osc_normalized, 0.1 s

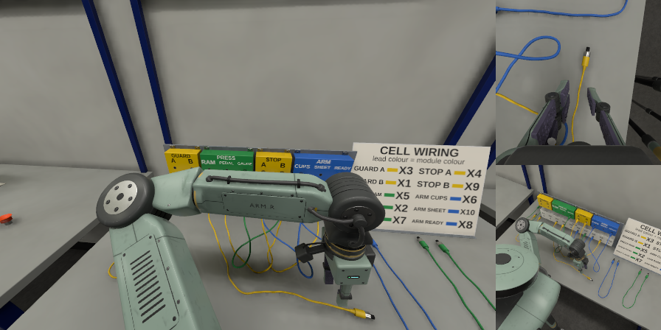R 466 -163 75, 2 -18 -98, -100 -4 -1, 30. Base. Camera 247 11 482, 88 11 -46, 12 -99 0

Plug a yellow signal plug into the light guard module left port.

[-0.012, -0.076, -0.033, -0.002, 0.011, -0.072, 0.50, 0.000, 0.000, 0.000]
